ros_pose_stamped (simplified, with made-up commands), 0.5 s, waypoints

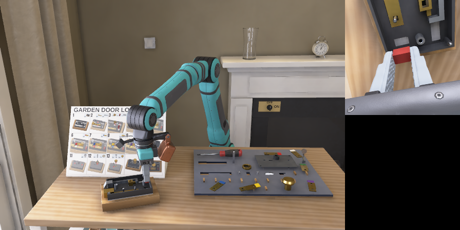R 783 -321 95, 0 1 -100, -95 -30 0, 23. Camera 1788 -126 681, -94 -9 -33, -8 100 -3
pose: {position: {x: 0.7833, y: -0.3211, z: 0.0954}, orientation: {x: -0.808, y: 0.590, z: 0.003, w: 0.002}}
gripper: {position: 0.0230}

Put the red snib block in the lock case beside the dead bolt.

pose: {position: {x: 0.7844, y: -0.3236, z: 0.0863}, orientation: {x: -0.807, y: 0.590, z: 0.001, w: 0.001}}
gripper: {position: 0.0000}
